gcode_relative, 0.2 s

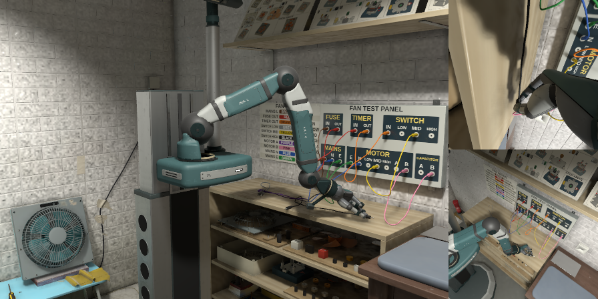R 425 462 26, 80 16 -58, -20 98 -1, 1, tips 15 35 124, 16 58 125, 7 45 64. Base. Camera 1157 -831 457, -75 65 -14, 66 75 -1

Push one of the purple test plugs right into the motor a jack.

G91 G1 X0.2 Y0.4 Z-10.2 A0.7 B0.2 C-0.2 S0.0
